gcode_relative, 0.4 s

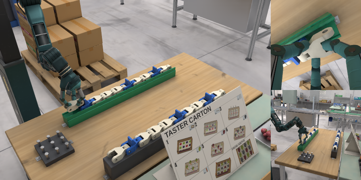R 6 -501 108, -3 0 -100, -48 88 1, 27, tips 0 -22 152, 18 11 152, -19 11 152. Base. Camera -378 -1499 921, 48 64 -59, 78 -62 -4

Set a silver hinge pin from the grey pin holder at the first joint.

G91 G1 X0.5 Y-0.4 Z-11.3 A0.0 B-0.2 C0.0 S12.2
